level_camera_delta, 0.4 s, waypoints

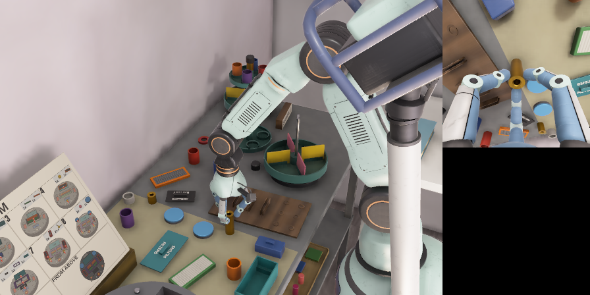R -10 955 1030, 0 100 0, -99 0 -17, 28, tips 0 -20 147, 19 11 146, -21 12 146. Base. Camera 1025, -2 58 81, 100 3 0

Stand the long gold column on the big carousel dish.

R500500500500500500495t500502499i499500500m504498501
